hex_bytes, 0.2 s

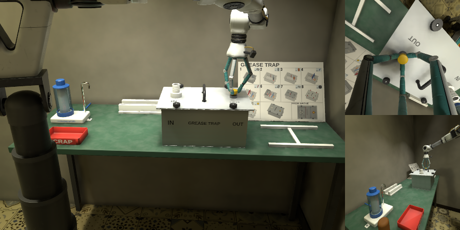R 255 398 1202, -2 100 1, -100 -2 -6, 24, tips 0 -18 198, 16 10 198, -17 9 198. Base. Camera 610, -1 39 92, 100 1 0

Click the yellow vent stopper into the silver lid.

7FF7FD825800800800D26800800800800800800800800800800800800
